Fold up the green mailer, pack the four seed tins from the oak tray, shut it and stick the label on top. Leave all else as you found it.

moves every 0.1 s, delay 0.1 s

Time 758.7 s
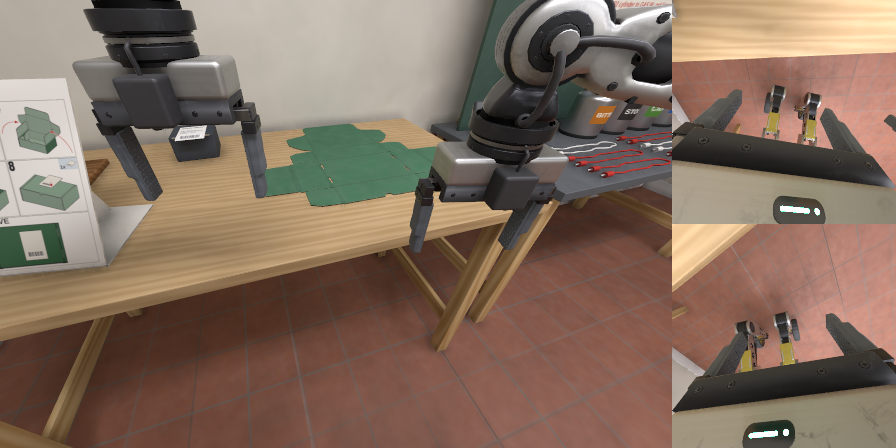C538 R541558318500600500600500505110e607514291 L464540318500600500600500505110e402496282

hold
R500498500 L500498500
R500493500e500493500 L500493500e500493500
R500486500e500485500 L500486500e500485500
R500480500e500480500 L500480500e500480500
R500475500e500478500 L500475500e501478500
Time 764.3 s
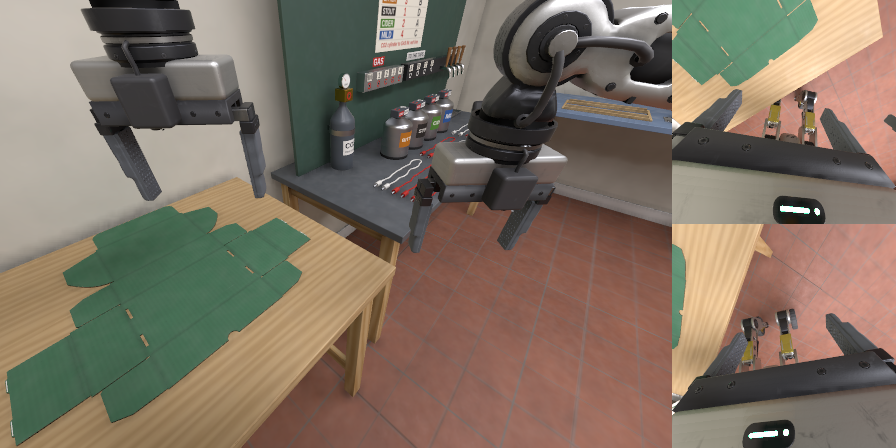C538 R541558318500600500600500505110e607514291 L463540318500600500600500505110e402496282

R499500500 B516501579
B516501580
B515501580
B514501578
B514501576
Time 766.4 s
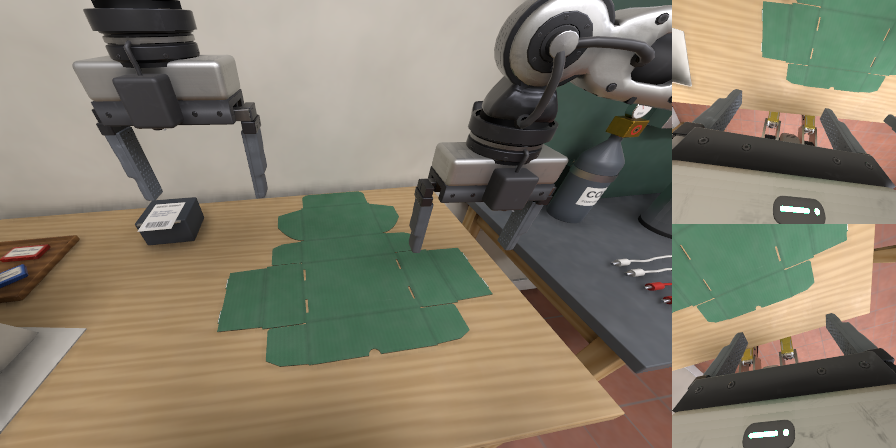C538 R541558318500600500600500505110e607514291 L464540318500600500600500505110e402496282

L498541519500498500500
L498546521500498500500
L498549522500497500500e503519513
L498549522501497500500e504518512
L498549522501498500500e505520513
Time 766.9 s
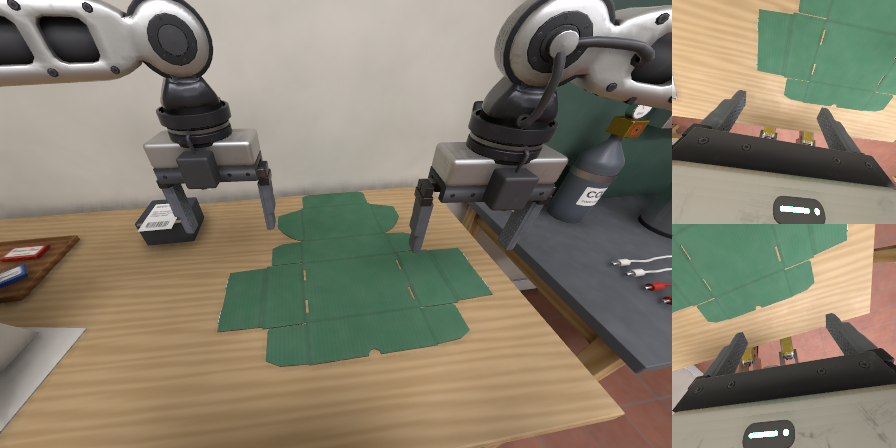C538 R541558318500600500600500505110e607514291 L463564329500600499599500510100e403507290

L497549523500498500500e506523514
L498549523500497500500e508524514
L498547522501497500500e510522513
L498540519501498500500
L499531514501498500500
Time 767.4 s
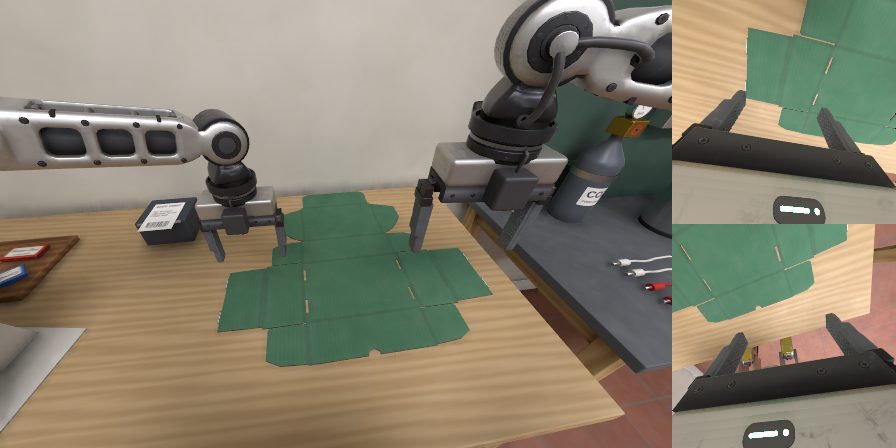C538 R541558318500600500600500505110e607514291 L461588340500600499599500514100e407517296

L500517508
hold
hold
hold
hold
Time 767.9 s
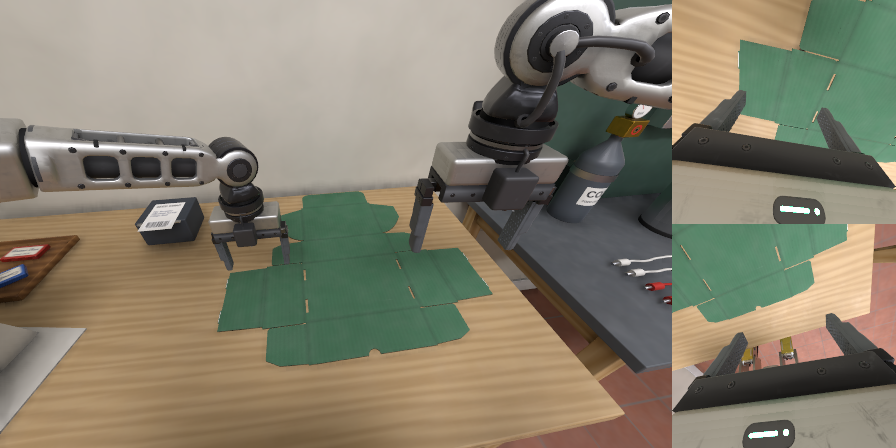C538 R541558318500600500600500505110e607514291 L461597344500600500599500516100e409522298

R499500499500500501500
R495501498499501502500
R491502496497503505500
R486503495496504508500
R481503493495506511500e501501499
R476502490493508513500e501500499
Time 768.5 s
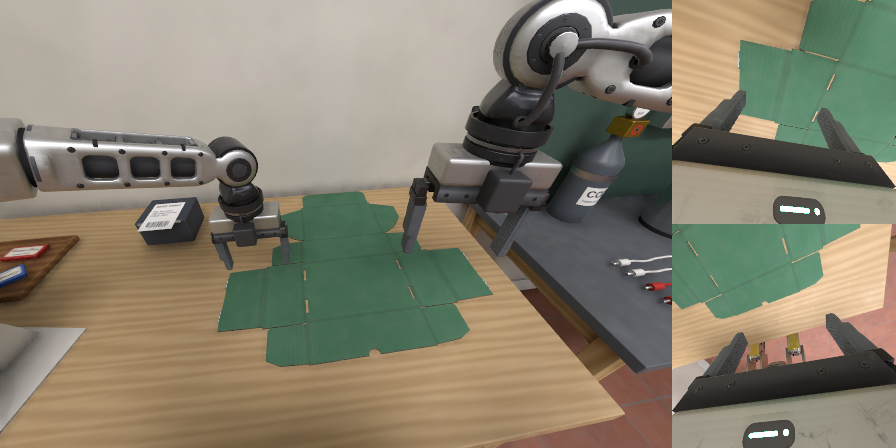C538 R536559316491599496600509500110e607515291 L461596344500600500599500516100e409522298

R471500488491509515500e501503500
R467498487488511517500e501505501
R464495488486514519500e503506500
R462490488484517521500e502507500
R461485490481519522500e503507499
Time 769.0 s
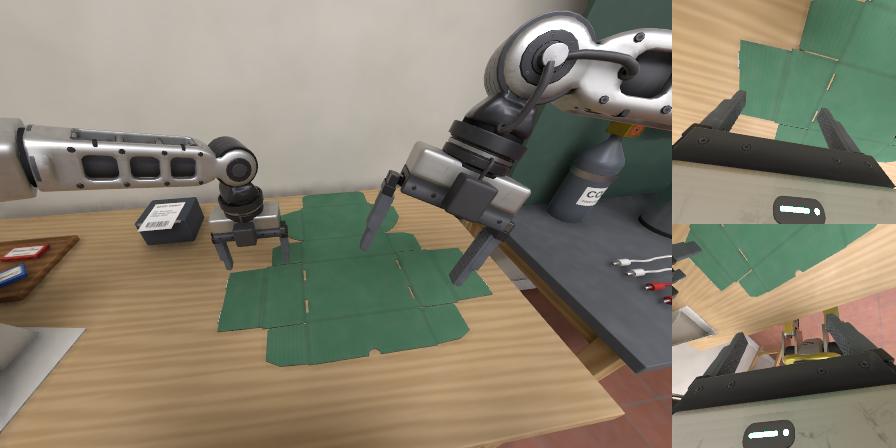C538 R519558309458589481589536474110e608517292 L461596344500600500599500516100e409522298

R460480493478521522500e502507500
R461475499475524523500e502508500
R463470505472526523500e504509499
R467467513469528523500e503508499
R473467523466530522500e503509499
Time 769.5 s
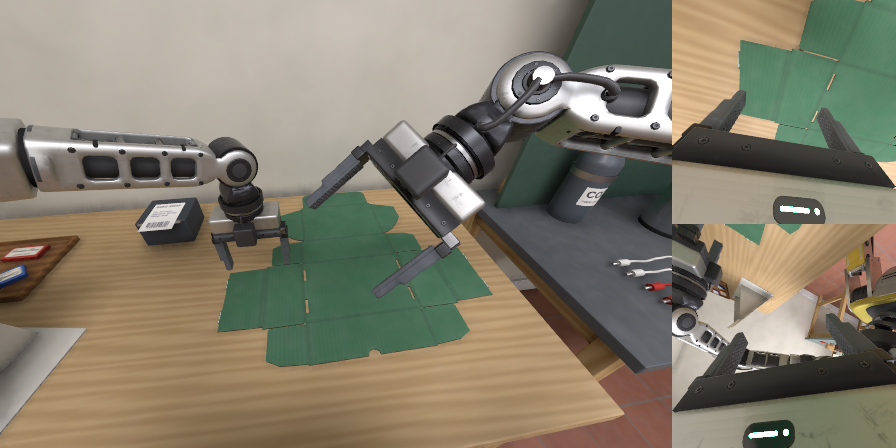C538 R498545308418552476549541423110e609521292 L461597344500600500599500516100e409522298

R480469532463531522500e503510499
R487472540461532521500
R494479546459532520500
R501489550458532519500
R508501552457532518500
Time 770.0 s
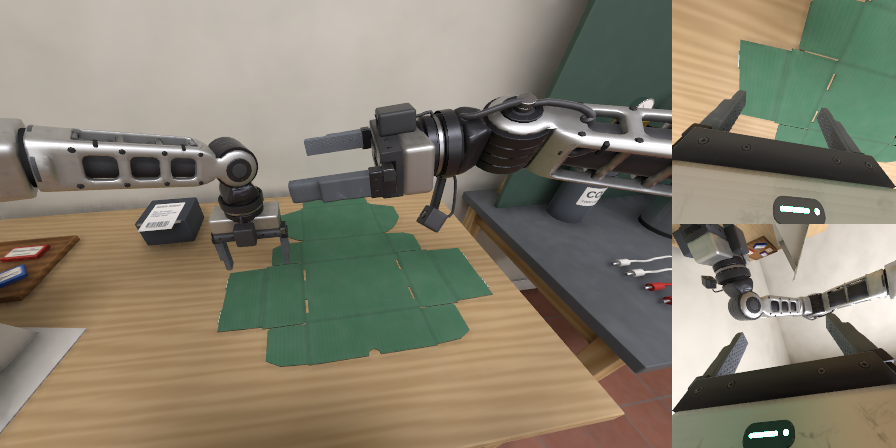C538 R490531328401510510488479403110e610526292 L461597344500600500599500516100e409522298

R513514550455532516500
R516528545454532514500e498506503
R518540537455531511500e495506505
R520553526455530507500e496506505
R522560514456529504500
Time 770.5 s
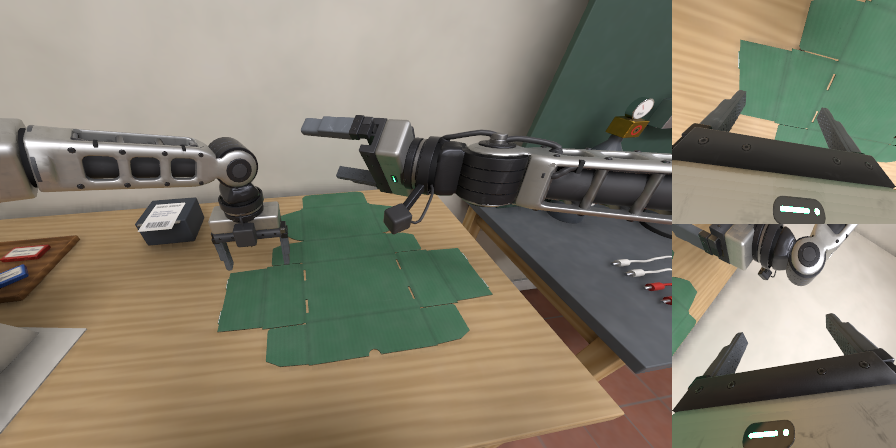C538 R496542350416513553462417460110e609529293 L461597344500600500599500516100e409522298

R522564501457527501500
R523566489459526498500
R524563479462525495500
R525559470465522492500
R525552464468520490500
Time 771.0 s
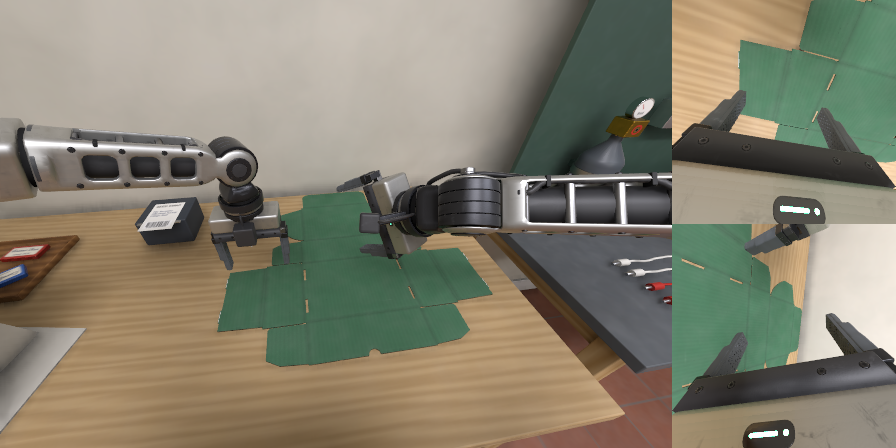C538 R509576349449561560464421550110e606531296 L461596344500600500599500516100e409522298

R525544461471518489500
R524536460475515489500
R523528461478513488500
R521522464481511488500
R518516469484508490500e496505503
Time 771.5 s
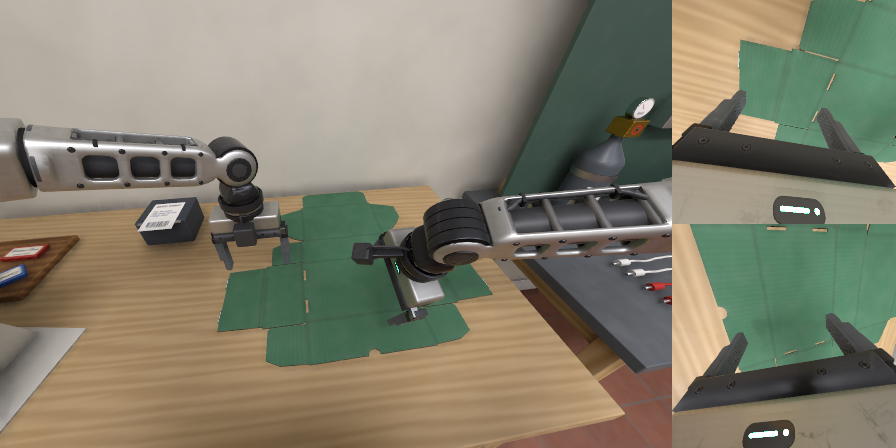C538 R522598328480593531476465590110e603532299 L461596344500600500599500516100e409522298

R515510474487506492500e498505502
R512507480490505493500
R508504486494503495500
R504502493497502497500
L500500500
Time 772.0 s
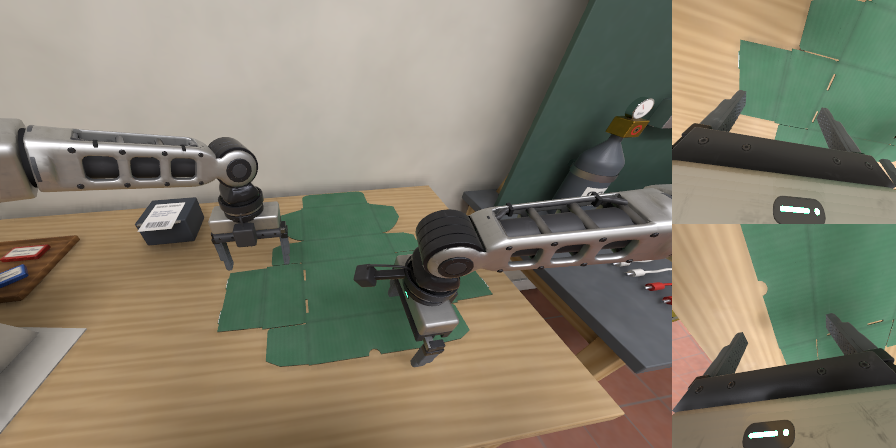C538 R530604315498599511484489598110e601534300 L461597344500600500599500516100e409522298

hold
hold
L512504502
L525507504
L536510505
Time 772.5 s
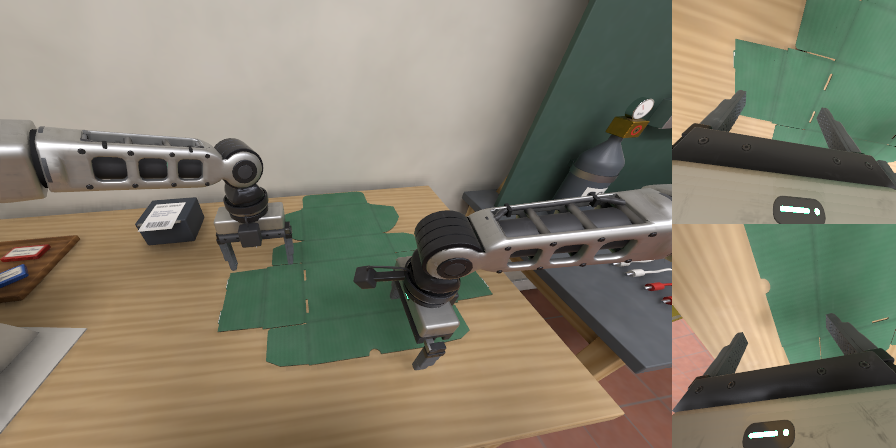C538 R530604315498599511484489598110e601534300 L466598345500600500599500516100e413523301

L540511506e534505514
L541512506500500499500
L542511506
L542512506
R500502500500500500460 L541512506
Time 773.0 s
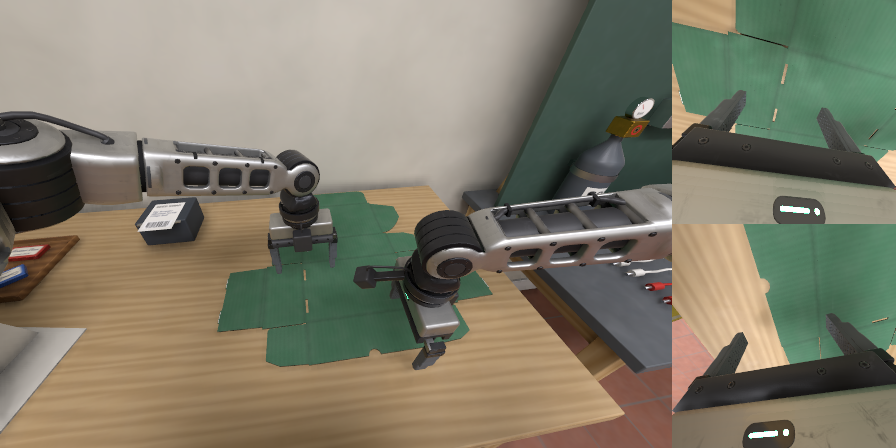C538 R530604315498599511484489598110e601534300 L489604349500600500599500516100e433528308

R500510500500499500460 L538511505
R501519499499499500460 L533511505
R501524499499500500476 L519519503e522513500
R501524500 L506527501e513512500
R500517500 L500523500e504510499
